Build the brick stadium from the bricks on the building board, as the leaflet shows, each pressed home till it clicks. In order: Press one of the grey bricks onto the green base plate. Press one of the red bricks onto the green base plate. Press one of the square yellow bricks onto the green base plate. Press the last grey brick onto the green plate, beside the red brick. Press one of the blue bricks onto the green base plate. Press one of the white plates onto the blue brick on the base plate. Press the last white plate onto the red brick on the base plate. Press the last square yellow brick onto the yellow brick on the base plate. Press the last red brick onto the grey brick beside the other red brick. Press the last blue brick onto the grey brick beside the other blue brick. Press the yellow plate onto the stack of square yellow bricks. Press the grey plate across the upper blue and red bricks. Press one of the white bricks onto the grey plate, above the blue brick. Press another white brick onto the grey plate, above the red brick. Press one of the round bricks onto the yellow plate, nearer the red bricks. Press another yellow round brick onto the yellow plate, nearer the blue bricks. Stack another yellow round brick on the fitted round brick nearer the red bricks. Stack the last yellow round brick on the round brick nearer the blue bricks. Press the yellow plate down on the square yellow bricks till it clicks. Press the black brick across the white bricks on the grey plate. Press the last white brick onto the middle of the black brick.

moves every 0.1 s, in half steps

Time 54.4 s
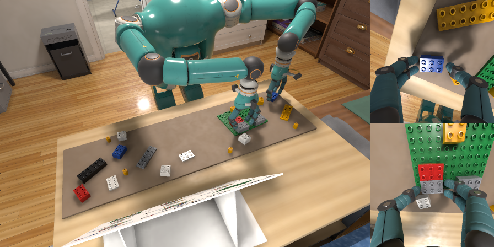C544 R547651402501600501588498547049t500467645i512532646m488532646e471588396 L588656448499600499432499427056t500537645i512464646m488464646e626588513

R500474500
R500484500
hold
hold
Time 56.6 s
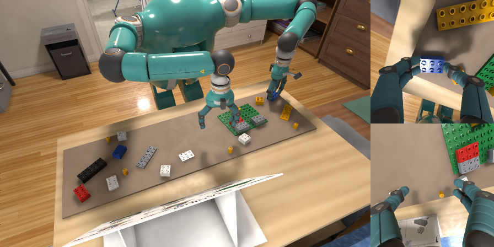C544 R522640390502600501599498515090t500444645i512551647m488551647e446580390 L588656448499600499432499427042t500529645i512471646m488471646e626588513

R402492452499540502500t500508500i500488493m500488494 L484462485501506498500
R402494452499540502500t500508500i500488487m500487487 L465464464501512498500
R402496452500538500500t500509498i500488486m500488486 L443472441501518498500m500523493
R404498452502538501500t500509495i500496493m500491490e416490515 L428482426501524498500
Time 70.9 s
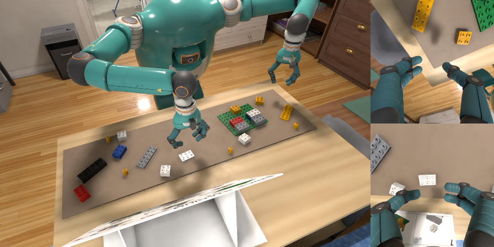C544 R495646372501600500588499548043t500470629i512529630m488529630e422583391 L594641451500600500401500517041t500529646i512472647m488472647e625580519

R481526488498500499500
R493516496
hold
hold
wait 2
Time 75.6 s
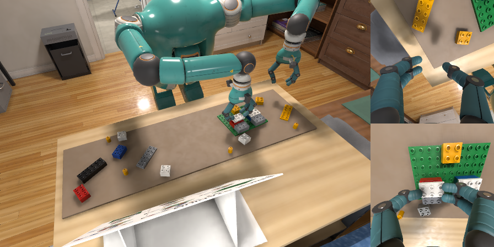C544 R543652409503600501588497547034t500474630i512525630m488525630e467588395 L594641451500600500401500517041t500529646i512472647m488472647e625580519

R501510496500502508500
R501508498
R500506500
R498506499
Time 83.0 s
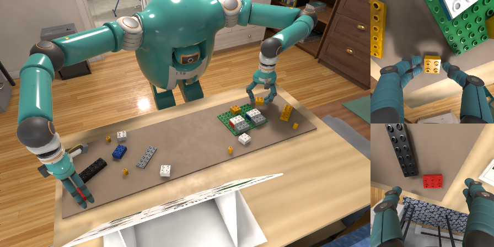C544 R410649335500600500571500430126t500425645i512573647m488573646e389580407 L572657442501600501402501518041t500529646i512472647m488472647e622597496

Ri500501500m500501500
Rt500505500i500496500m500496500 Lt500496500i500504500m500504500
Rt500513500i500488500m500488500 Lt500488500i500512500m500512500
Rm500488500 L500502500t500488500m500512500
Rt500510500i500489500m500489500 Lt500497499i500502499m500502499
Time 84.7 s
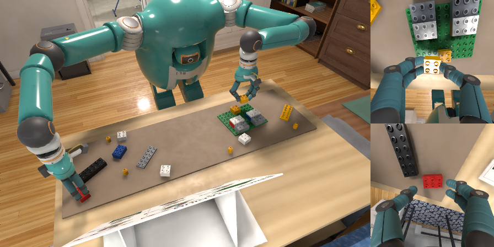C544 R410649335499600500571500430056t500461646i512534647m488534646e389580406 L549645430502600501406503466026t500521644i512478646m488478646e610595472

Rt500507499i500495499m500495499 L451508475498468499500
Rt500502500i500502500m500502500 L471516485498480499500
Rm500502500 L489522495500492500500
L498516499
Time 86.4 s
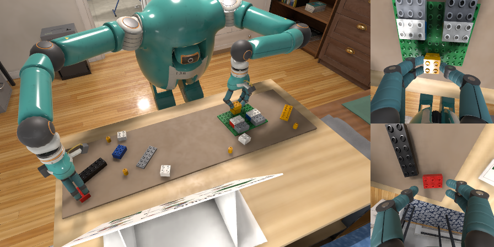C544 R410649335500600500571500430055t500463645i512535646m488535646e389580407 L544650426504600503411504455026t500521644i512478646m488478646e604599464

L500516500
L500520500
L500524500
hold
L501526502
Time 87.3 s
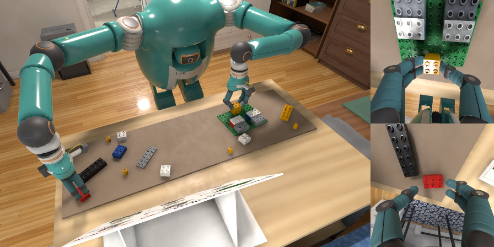C544 R410649335500600500571500430055t500463645i512535646m488535646e389580406 L543651427504600503411504455026t500520644i512478646m488478646e604600464

L502498501
hold
L500500500
hold
R500504500 Lt500481493i500516495m500516495
R502520501 Lt500493498i500506499m500506499
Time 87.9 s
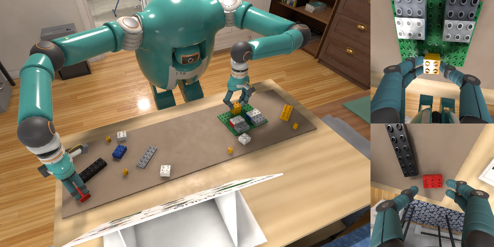C544 R410649335500600500571500430055t500463645i512535646m488535646e389580407 L544651427504600503411504455026t500521644i512478646m488478646e604600465

R506534502 L500498500t500501500i500499500m500499500
R504538501 Lt500502500i500498500m500498500
R500530500 L500496500t500503500i500497500m500497500
R500518500 L500482500t500504500i500496500m500496500
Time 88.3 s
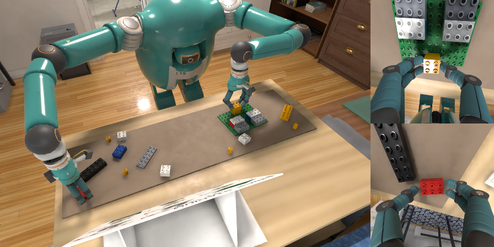C544 R411656335500600500571500430055t500463645i512535646m488535646e389583406 L544651427504600503411504455031t500523645i512475647m488475647e604599464

L500468500t500506500i500496500m500496500
L500466500e502472499
L500472500t500503501e502468499
Le502480501
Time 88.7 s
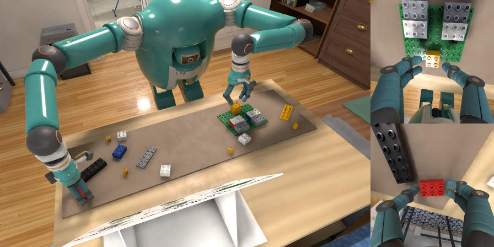C544 R411657335500600500571500430055t500463645i512535646m488535646e389583406 L544644427504600503411504455041t500529645i512472647m488472647e604594464

Lt500501501
L500500500
hold
Li500499500m500499500
Lt500507502i500493502m500493502
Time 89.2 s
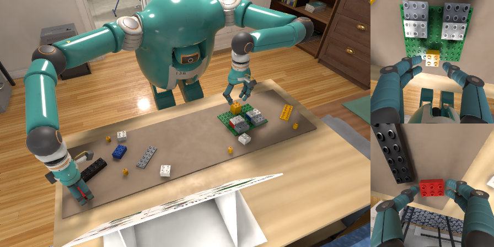C544 R411657335500600500571500430055t500463645i512535646m488535646e389583406 L544644427504600503411505455042t500530646i512471647m488471647e604593464

Lt500521504i500480503m500479503
Lt500534503i500464502m500466502
Lt500538498i500463499m500466499
Lt500525496i500476497m500475497
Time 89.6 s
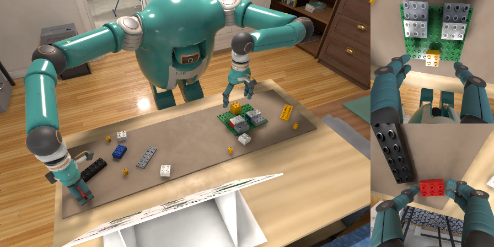C544 R411657335500600500571500430055t500463645i512535646m488535646e389583406 L544644427504600503411505455103t500561650i512440650m488441650e604593464

Lt500515496i500486497m500485497
Lt500507498i500494498m500492498
hold
Rt500504500i500496500m500496500 L502496501t500496499i500503499m500503499
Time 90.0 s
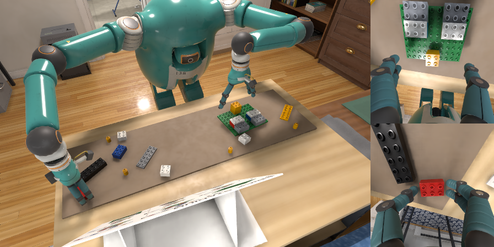C544 R411657335500600500571500430055t500463645i512535646m488535646e389583406 L544644427504600503411505455127t500576646i512427647m488427647e604593464

Rt500512500i500488500m500488500 L512482502499504502500t500487500i500511500m500511500
R500502500 L527466500499512502500i500511500
Rt500503500i500498500m500498500 L556464502500524500500t500489499i500511499m500510499
Rt500512497i500492498m500492498 L580470503499534502500t500492499i500510499m500510499
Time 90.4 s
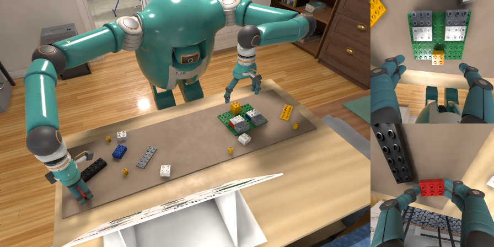C544 R411657335500600500571500430044t500469646i512530647m488530647e389583406 L550638427503600502407504463108t500563646i512439647m488438647e608590468

Rt500523492i500484495m500484495 L595478503499540502500t500494500i500511500m500510500
R500498500t500528489i500479493m500479493 L601484503499544502500t500495500i500512500m500511500
R503480503 L603490506499544502500t500494500i500513498m500512499
R511462505498498499500t500528489i500477493m500477493 L603496506499544502500t500493500i500512494m500511496
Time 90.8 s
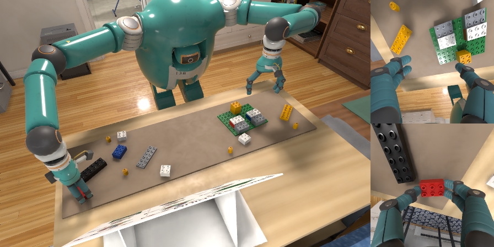C544 R411655335500600500571500430041t500471645i512529646m488529646e389582406 L571634428502600501400502494087t500555646i512453646m488451647e618588484

R537454517498490499500 L603500504499546502500t500492500i500513488m500512491
R564458532500482500500t500527490 L603502504500546500500t500492500i500512486m500514485
R590466542502476501500 L601506503500544500500t500491496i500511489m500512487
R603476548502474501500 L598512502499542502500t500491492i500510494m500510492
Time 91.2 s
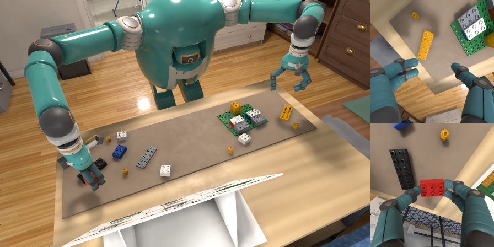C544 R424646341500600499579500439041t500471645i512529646m488529646e388579407 L594635429501600500404501527061t500546645i512469632m488468633e622587496

R610482552501472498500e516490490 L583516502499536502500t500491489i500510498m500510497
R609486554501470498500e521490485 L566518503500530500500t500488487i500505500m500505500e506496523
R610488552501470498500 L541522502500520500500t500489491i500504500m500505500
R610490552500470500500 L519524499500510500500t500491495m500503500
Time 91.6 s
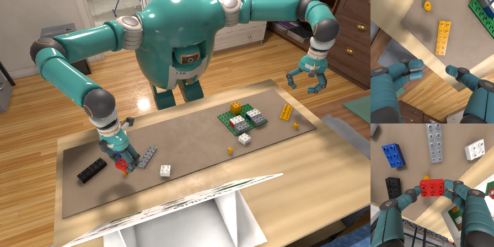C544 R448643353500600499590499457041t500471645i512529646m488529646e392577405 L608639429499600501412499547039t500532631i512477630m488476631e624587501

R610494552500470500500 L506518500t500494498
R610496552502472499500 Lt500495500
R610496552502472499500e562502466 Lt500495500
R610496552501470498500 Lt500494499i500502499m500502499
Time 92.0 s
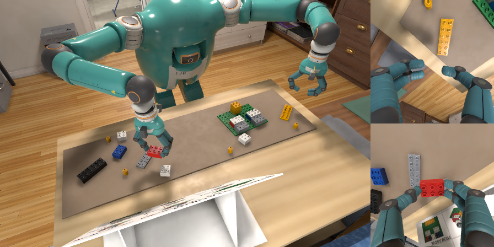C544 R472642364501600500598499478041t500471645i512529646m488529646e403579398 L609641429500600501413499549030t500525629i512478630m488478630e624587501

R610498552501470498500 Lt500499500i500501500m500501500
R610500552501470498500 Lt500498499i500504499m500503499
R610500552501470498500e585508475 Lt500501501i500500501m500499501
R610502552500470500500e594504480 Li500499501
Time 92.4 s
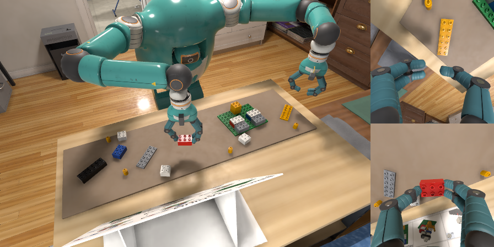C544 R495641376502600500600498501041t500471645i512529646m488529646e421580392 L609641429500600501413499549025t500522629i512480630m488480630e624588501

R610502552500472500500e598506486
R610502552501472498500e600506493 Lm500499500
R610508552501470498500e601510499
R610506552499470498500e605508506
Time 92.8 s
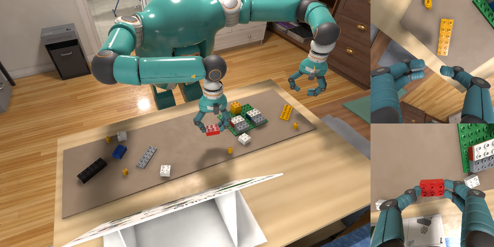C544 R519642387502600500597498523041t500471645i512529646m488529646e443582390 L609641429500600501413499549028t500523630i512479631m488479631e624588501

R608510551501472498500e602508514
R603510548501472498500
R588514541501476498500
R569514533499482498500
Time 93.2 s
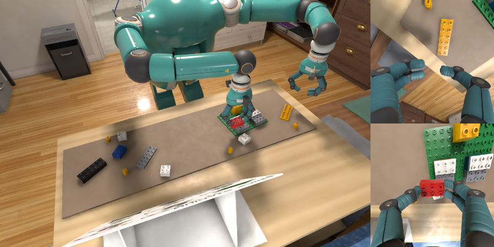C544 R541644398502600501591498542041t500471645i512529646m488529646e464584394 L609641429500600501413499549028t500523630i512479631m488478631e624588501

R542522519498490499500
R519526508500494500500
R504518501501498498500
hold
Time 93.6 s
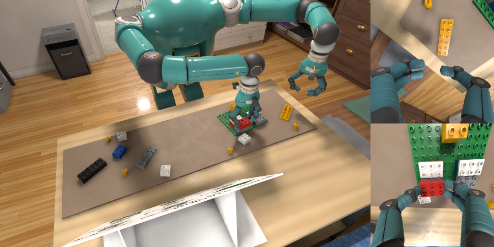C544 R547649401502600501588498547041t500471645i512529646m488529646e470587396 L609641429500600501413499549028t500523630i512479631m488478631e624588501

hold
R500500500
hold
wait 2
R499500502498500501500
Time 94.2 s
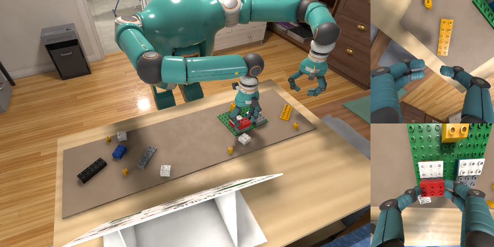C544 R547649401503600501588497547041t500471645i512529646m488529646e470587396 L609641429500600501413499549028t500523630i512479631m488478631e624588501

R499500504497500503500
hold
R499500502
R499500502
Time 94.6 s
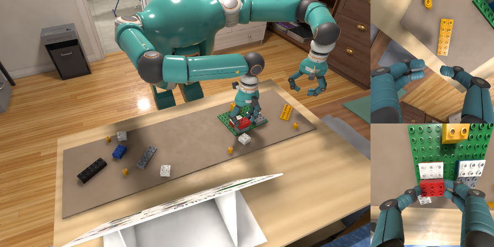C544 R547649401501600500588499547041t500471645i512529646m488529646e471587396 L609641429500600501413499549028t500523630i512479631m488478631e624588501

R499500502
R499502502
R499504502
R498506499
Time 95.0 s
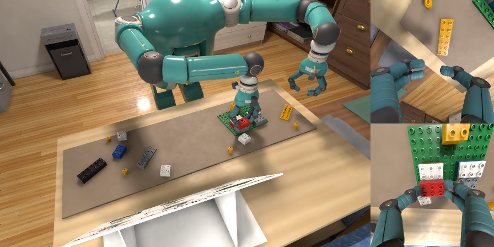C544 R547649402501600500588499547041t500471645i512529646m488529646e471587396 L609641429500600501413499549028t500523630i512479631m488478631e624588501

R500508500
R500512500
R500516500
R500520500
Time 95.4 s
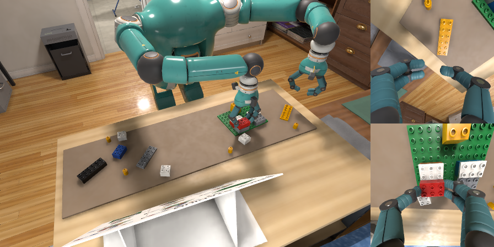C544 R547650402502600499588499547041t500471645i512529646m488529646e470587396 L609641429500600501413499549028t500523630i512479631m488478631e624587501

R498524499
R498524499
R498522499
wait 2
R498510499
R498502499
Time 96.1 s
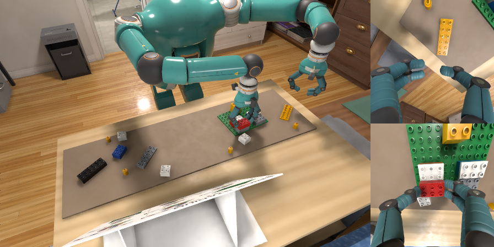C544 R547650402502600500588499547041t500471645i512529646m488529646e470588396 L609641429500600501413499549028t500523630i512479631m488478631e624588501

R498500499
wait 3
R500500500t500521493i500483496m500483496
Rt500507498i500494499m500494499
Rt500499500i500501500m500501500
R500496500t500498500i500502500m500502500
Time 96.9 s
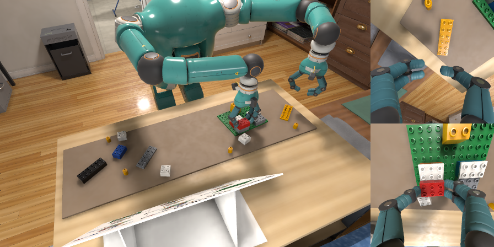C544 R546650402501600500588499547044t500469645i512530646m488530646e470588396 L609641429500600501413499549028t500523630i512479631m488478631e624588501

R500478500t500497500i500503500m500503500
R496460499t500496500i500504500m500504500
R480454496500496500500t500495500i500505500m500505500e479466494
R457460491500492500500
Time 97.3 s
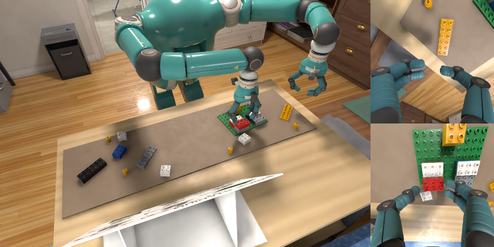C544 R545643401501600500588499548052t500465645i512534646m488534646e468584395 L609641429500600501413499549028t500523630i512479631m488478631e624587501

R425468484500486500500
R400478478499482502500t500499501
R387484474501478502500
R382490475502478501500
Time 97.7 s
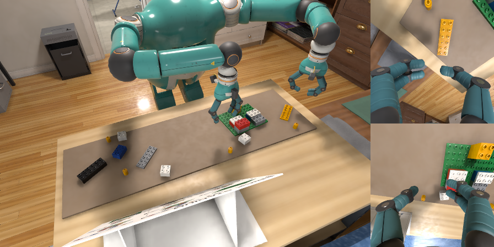C544 R525638397501600499581499559056t500463645i512536646m488536646e449581390 L609641429500600501413499549028t500523630i512479631m488478631e624587501

R382494475502478501500e382490496
R382498475499476502500e386490505
R383500473499476502500e387494514
R382502475501478502500e384492524
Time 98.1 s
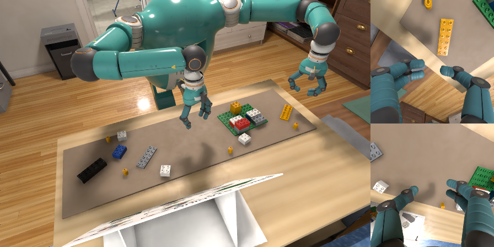C544 R499637391501600499570499572056t500463646i512536646m488536646e423579391 L609641429499600501413499549028t500523630i512479631m488478631e624588501

R382502475501478502500
R383506473501478502500
R383508473500478500500
R382508475500478500500
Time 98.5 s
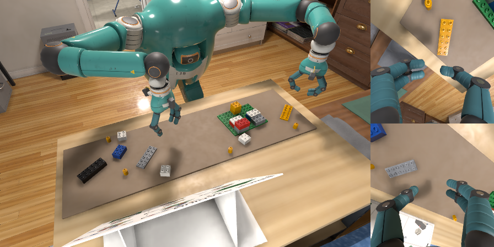C544 R474638385501600500557499582056t500463646i512536646m488536646e399577400 L609641429499600501413499549028t500523630i512479631m488478631e624588501

R382510475499478502500
R385512474499476502500
R387518474499476502500
R392520476499480502500
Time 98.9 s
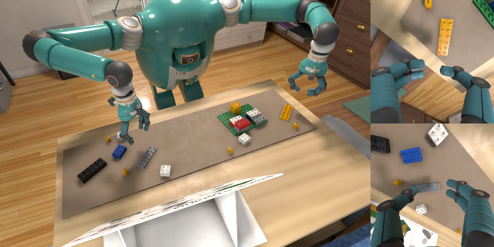C544 R448641379501600500542500591056t500463646i512536646m488536646e381574414 L609641429500600501413499549028t500523630i512479631m488478631e624588501

R408524479500482500500
R428526483500486500500
R455528491499492502500
R480528496499496502500
